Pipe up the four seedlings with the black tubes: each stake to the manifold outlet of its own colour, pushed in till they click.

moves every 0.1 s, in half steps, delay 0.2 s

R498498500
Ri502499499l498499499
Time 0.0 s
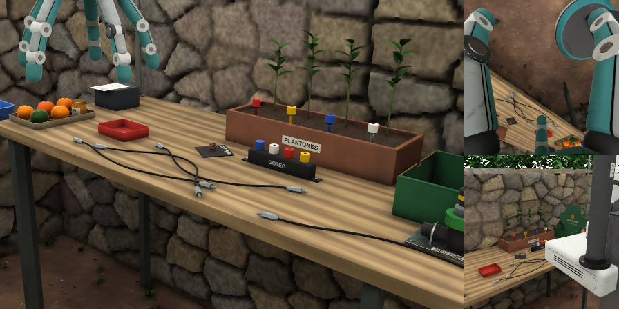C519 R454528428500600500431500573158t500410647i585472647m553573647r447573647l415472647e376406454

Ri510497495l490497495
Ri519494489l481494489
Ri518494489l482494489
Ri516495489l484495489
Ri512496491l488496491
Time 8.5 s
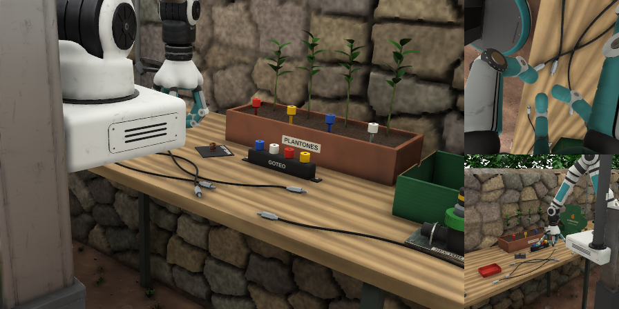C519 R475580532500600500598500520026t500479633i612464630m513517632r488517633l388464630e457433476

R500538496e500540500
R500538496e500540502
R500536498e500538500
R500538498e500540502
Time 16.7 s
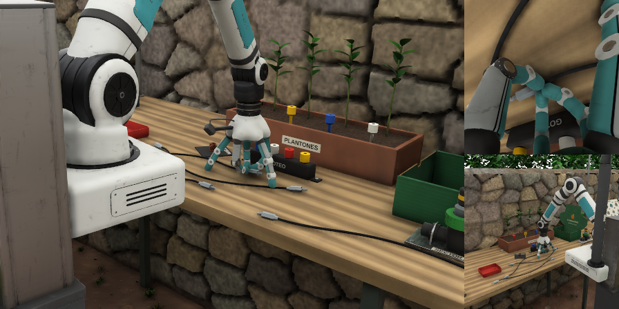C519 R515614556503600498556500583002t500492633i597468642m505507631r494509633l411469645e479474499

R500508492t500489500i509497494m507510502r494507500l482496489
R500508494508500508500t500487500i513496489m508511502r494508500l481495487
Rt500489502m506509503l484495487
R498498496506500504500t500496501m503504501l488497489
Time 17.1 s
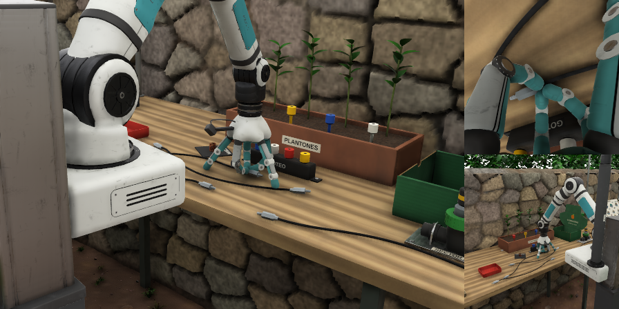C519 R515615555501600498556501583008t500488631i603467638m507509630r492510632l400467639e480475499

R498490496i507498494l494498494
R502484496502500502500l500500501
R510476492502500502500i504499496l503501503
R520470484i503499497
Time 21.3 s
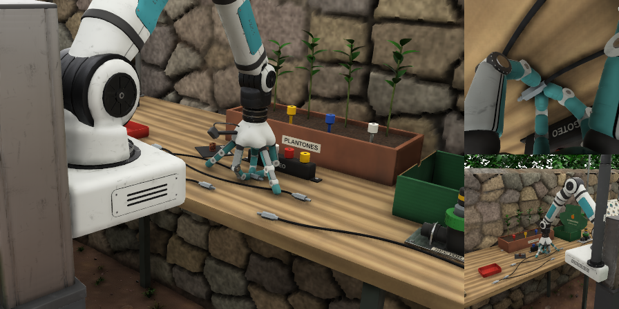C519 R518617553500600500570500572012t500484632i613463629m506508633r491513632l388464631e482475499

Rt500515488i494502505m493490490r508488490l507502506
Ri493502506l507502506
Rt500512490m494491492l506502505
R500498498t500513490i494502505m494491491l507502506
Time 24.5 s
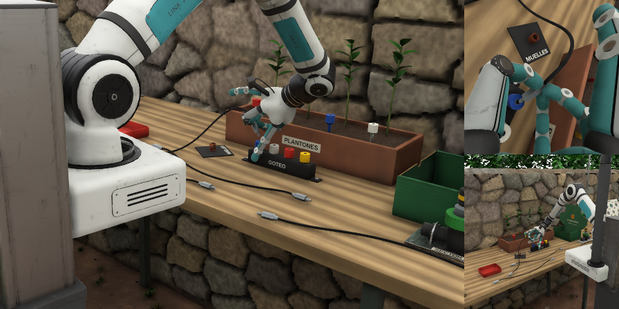C519 R518591584443561555575511565006t500489631i590471645m505507631r494512631l404469643e498484497

R502512498500502500500t500509493m496494494r504491494
R504508498t500508494m496494495
R506502492r504492495
R508500488
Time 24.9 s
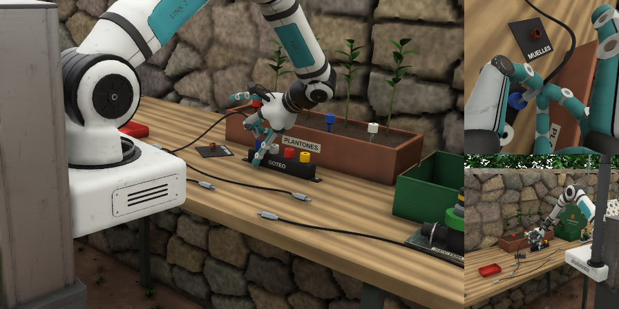C519 R518594585443561556575511565006t500489632i589471645m505507631r494512632l404469643e499486498

R512498486
R514496484498500498500t500508494
R516498482496500496500
R516500482494500496500
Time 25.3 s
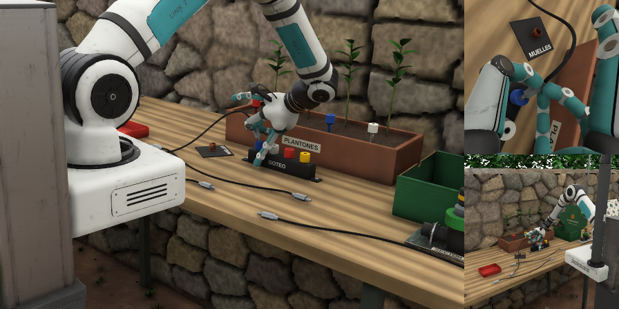C519 R520593583443561556575511565007t500488633i589471645m506507632r495512633l404469643e500487497

R514502484494500496500m495495495
R512504486494500496500
R506508490
R502510494498500498500
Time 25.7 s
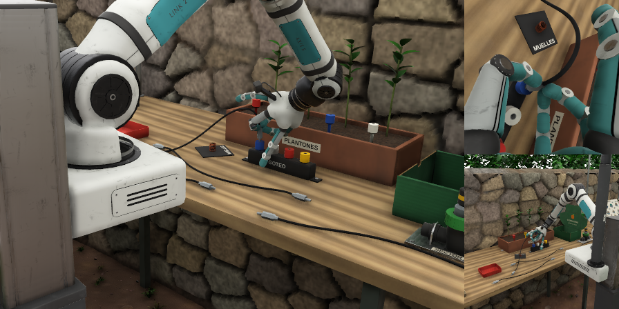C519 R523593581445564554576511564008t500487634i589471645m506507631r495512633l404469643e500485496

hold
hold
R498508496t500512490i502499499m494493494r504489492l495498497
R498510498t500520481i505499498m489487486r508483484l494498496
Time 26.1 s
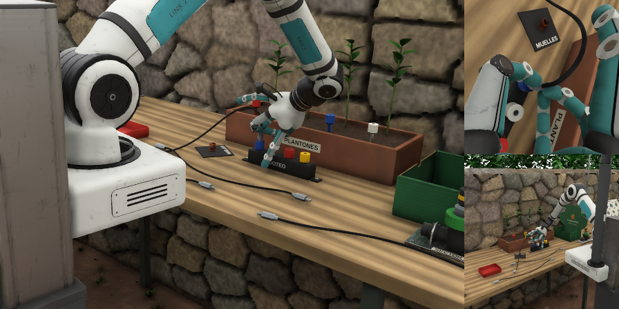C519 R523593580446565553576511564007t500487633i589471645m506506631r495512633l404469643e500485496

R496512498t500527471i504499499m485481477r513477475
R496516498t500527470i501500500m485481476r512477474l498499498
R498520498t500527471i498501501
R500524498t500526473i497501501r510478476l501500500
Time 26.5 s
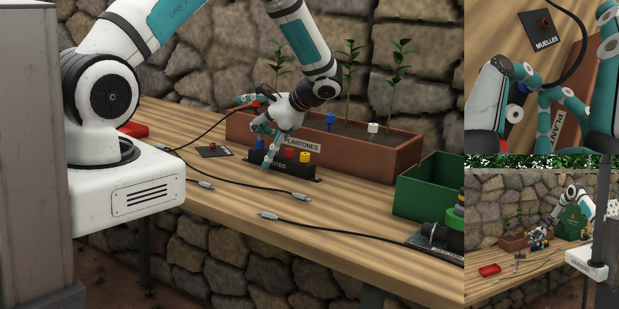C519 R523594580446565553576511564006t500488632i593470643m506506631r497511632l399467639e500486496

R502528498m484483478l504501503
R502532498i499500501l506502504
R502532498
Rr509479478l501500500
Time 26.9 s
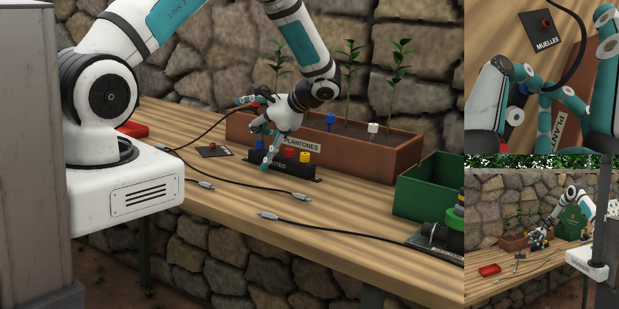C519 R522595580446565553576511564004t500489631i590471645m508504630r499510631l401468640e501486496

Rt500525475i499500500l500500499
Rl501500500
Rl503501502
Rl505502502
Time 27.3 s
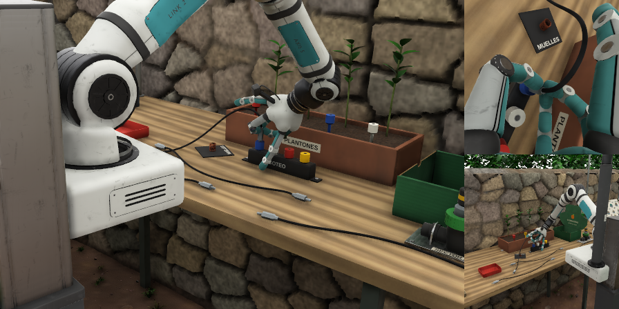C519 R522595580446565553576511564005t500489630i589471645m509503630r500510630l405469642e501487497

hold
hold
R504530500
hold
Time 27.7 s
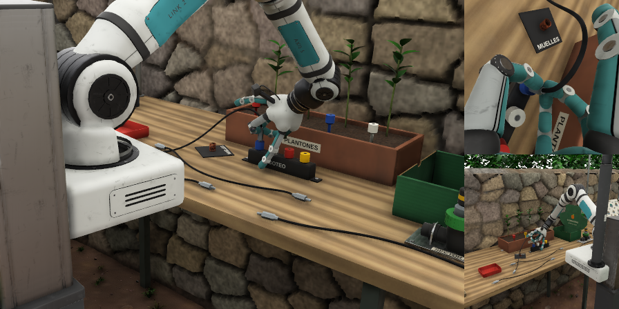C519 R522595580446566553576511564005t500489630i589471645m509503630r500510630l410471645e501487497

R504530502
R504530502
hold
R504530500
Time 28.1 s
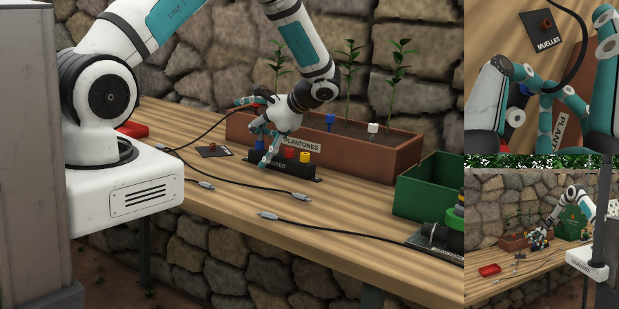C519 R522595580446566552576512564004t500489630i589471645m509502629r500510629l410471644e501487497

R506530498
hold
R508530500
R508530502
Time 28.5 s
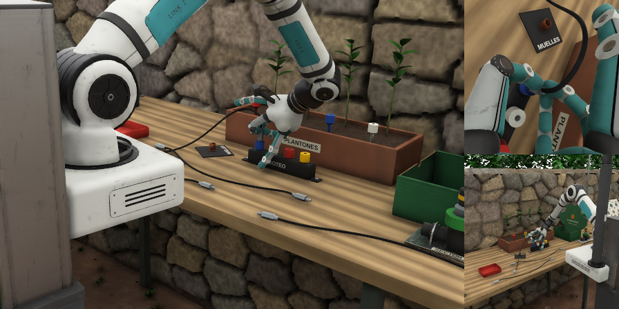C519 R522595580446566552576512564004t500489630i589471645m509502629r500510629l410471644e501487497

R506530502
hold
R506530500
hold
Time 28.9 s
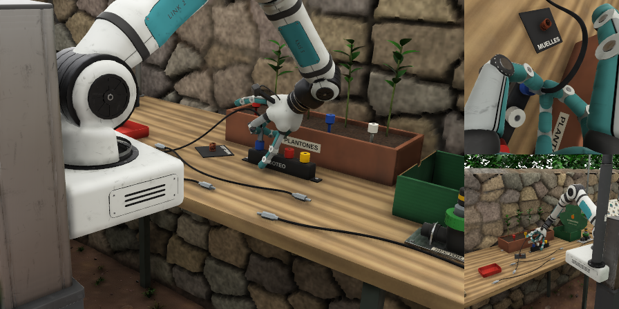C519 R522595580446566552576512564004t500489630i589471645m509502629r500510629l410471644e501487497

hold
R506532502
R506534504
hold
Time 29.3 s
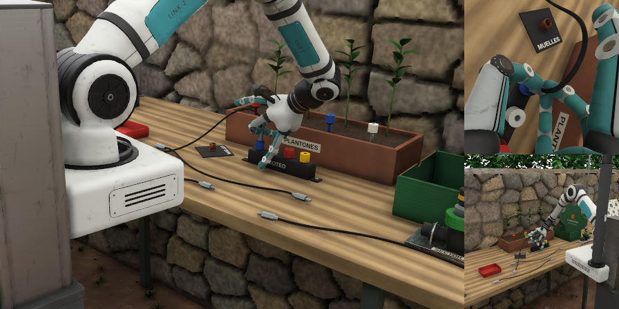C519 R522595580446566552576512564004t500489630i589471645m509502629r500510629l410471644e501487497

R504532506
R502526500t500526473m481487483r506481483l501500501
R502522496t500527471m481489485r505483485
R504524496
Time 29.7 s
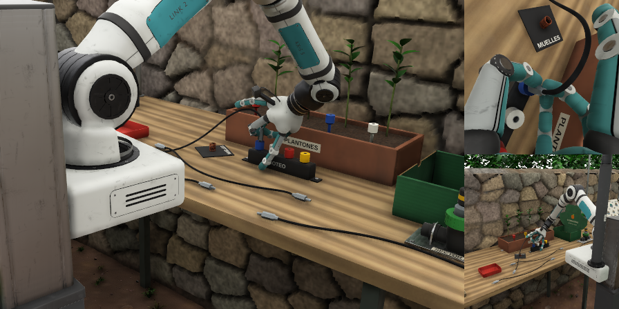C519 R522597581446566552576512564005t500487633i589471645m511499625r502508626l410471644e501488497

R506524496
R506522498
R506524500
hold
R504522498
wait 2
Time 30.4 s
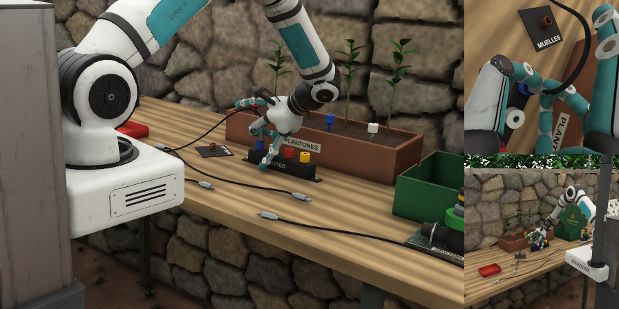C519 R522596581446566552576512564005t500488633i589471645m511499626r502508626l411471645e501488497

R504520498t500525474i502499499m484488487r506486488l498499499
R502516498t500515486i510497494m491496496r501494497l489496494
R502510498t500501497i516495490m499507504r494505504l483495489
R502502498t500495499i519494488m502512506r491508506l483495488
R500496496t500495499i516495489m503514506r489509506l487496491
R498486494m502512505r488505505l493498495
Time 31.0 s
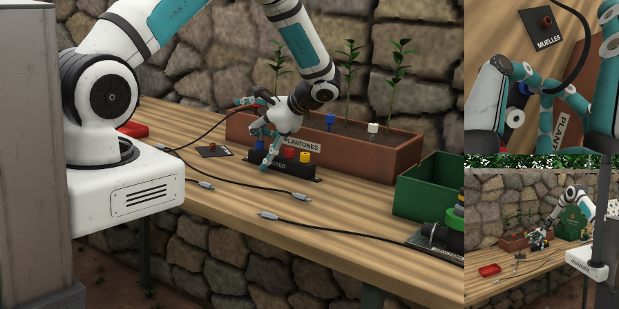C519 R523596581446566552576512564007t500486633i597468641m512500627r502509627l403468641e501487497

R498480492m498507502r494500502l493498494
R498482494m497502500r498498500l497499497
R498490496t500501500i501500499
hold
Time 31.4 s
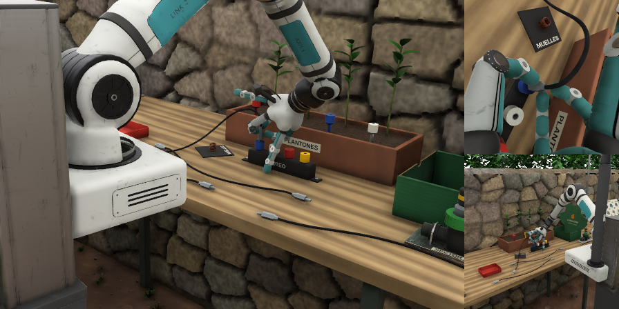C519 R523594581446566552576512564023t500482632i612464630m513515633r489516633l391464632e500486496

hold
Rl497499497
Ri502499498
hold
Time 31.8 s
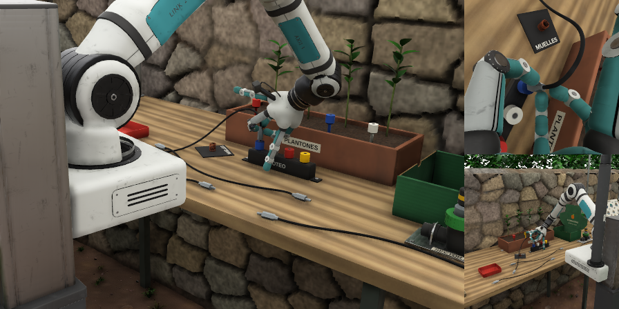C519 R522593580446566552576511564020t500482632i611464631m511515633r489514633l389464631e499485496

R500500498t500501500m499498500r501499500l498500498
Rt500505500i501500499m497496500r503496500
R500500500m497496500
R500500500t500505501m497496500r503496500l498499498
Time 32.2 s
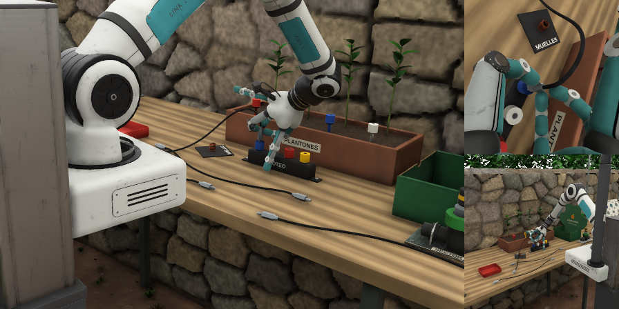C519 R522593580446566552576511564019t500483632i613463629m511514633r490514633l389464631e499485496

R500500500t500500501m497496499r500500499
Rt500499500m497496500
Rm497496500
R500500498t500501499m500500499r500499499
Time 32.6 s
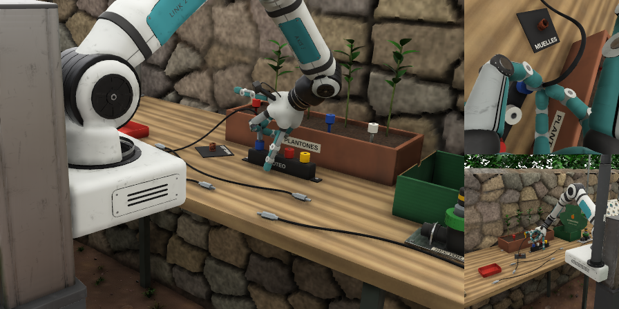C519 R523593581446566552576511564011t500487633i612464630m508510633r492512634l389464631e500485496

Rt500504498i500500499m499499498r502497499l500500499
Rt500507496i497501502m498498496r503496497l503501502
Rt500507496i494502505m497496496r504495497l506502505
Rt500508495i495501504m496495495r504493495l505502504
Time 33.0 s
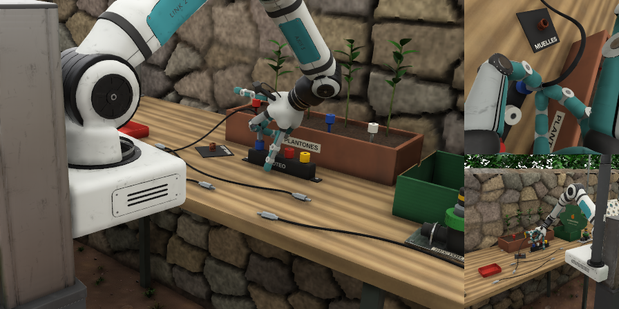C519 R523594581446566552576511564010t500486633i611464631m506508633r491512632l389464631e500485496

R500500494t500514489m493490491r508488490
R500500492t500520482i499500500m490485485r511483484l501500500
Rt500521480i499500500m489484483r512482482l500499500
Rt500523477i499500500m487482480r512480480l499499500
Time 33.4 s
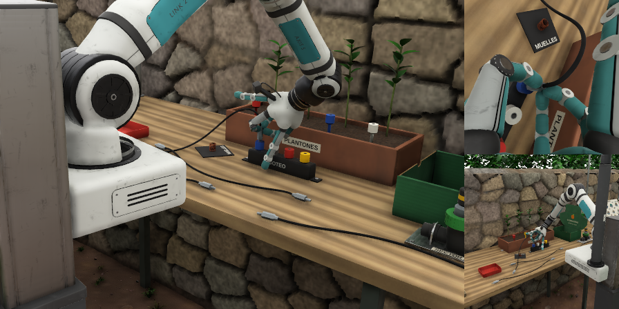C519 R523594581446566552576511564008t500488632i602467638m505508632r492512633l399467639e500485496

Rt500525473m486481476r513478477l499500499
Rt500526471i502500498m485480475r513477476
Rl503501502
Rl505501503
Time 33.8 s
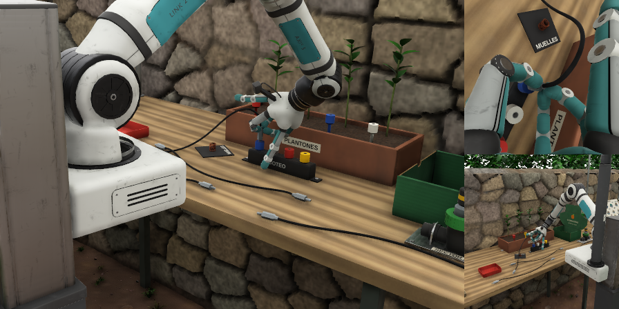C519 R523594580446566552576511564007t500488633i597468642m506508632r495513632l400467640e500485496

R500502498
R502504498
R502508498
R500514498m485479474l502501501
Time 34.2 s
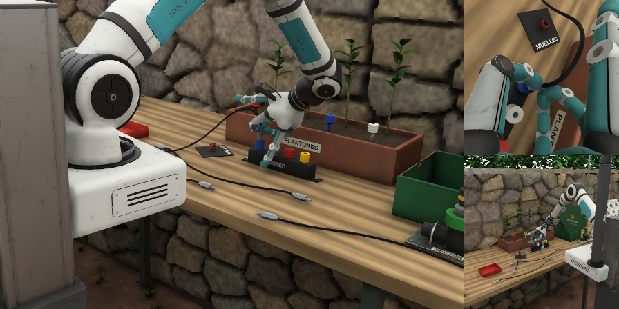C519 R523593580446566552576511564007t500488633i595469643m506507632r495512632l403468642e500485496

R500518498
R500522498
R500528498l502501501
R500528500
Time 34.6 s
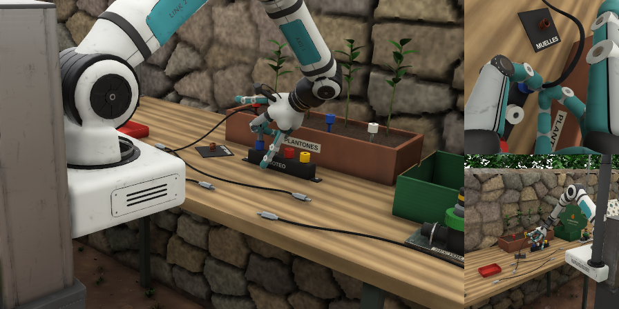C519 R523594580446565553576511564007t500488633i595469643m506506632r497512631l406469643e500486496

R500528498
hold
R500528498m483481475l502501501
hold
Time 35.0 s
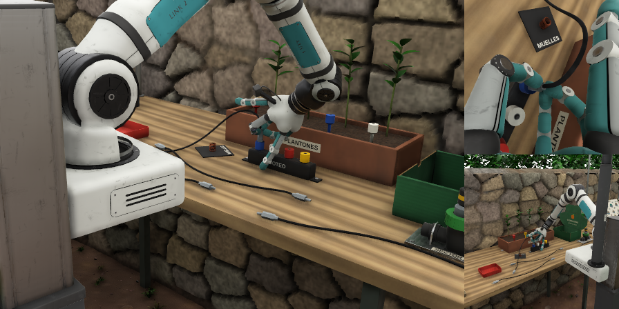C519 R523595580446565553576511564007t500488633i595469643m507506632r498512631l408470644e501487497

hold
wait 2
R500520498
R500510498
R500502498
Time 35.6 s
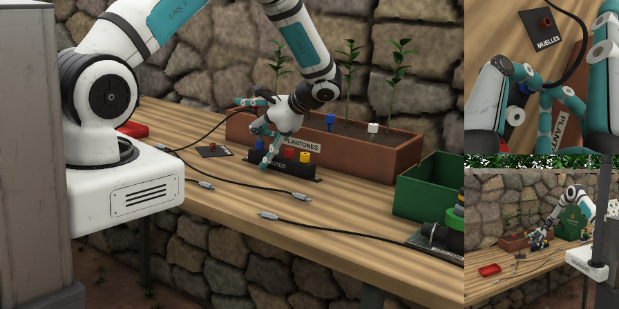C519 R523596580446565553576512564007t500488632i595469643m507506632r498512631l409471645e501487497

R500494498
hold
hold
hold
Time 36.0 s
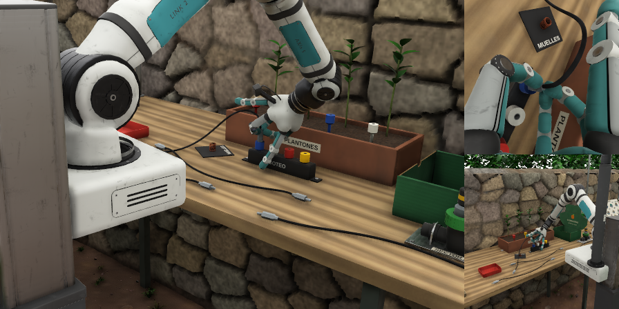C519 R523595580446566552576512564006t500488633i595469643m507506632r498512631l409471645e500486496

R502496496t500524474i502499498m485483478r510480480l499499499
Rt500513487i510497493m493493489r504489490l490497494
R504494496t500497497i516495488m502506498r495501499l482494488
R504494494t500491500i514495489m506511501r492506501l483495488
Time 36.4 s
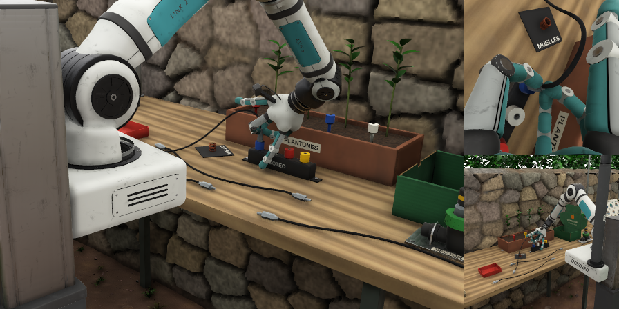C519 R523595580446566552576512564006t500488633i595469643m506506632r498512631l409471645e500486496

R508486490t500489501m507512502r492506502l488496491
R514478484t500491502m504508502r494504502l492497493
R522464474t500497501i504499496
R530450466t500501500
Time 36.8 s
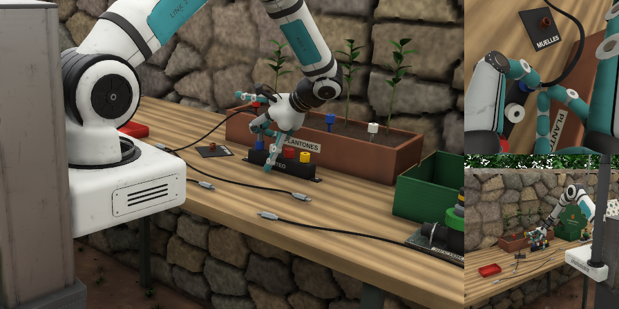C519 R524594580446566552576511564021t500481632i606466635m511514632r491516632l392465633e500485495

R536440462
R540438458
R534448464
R522464474
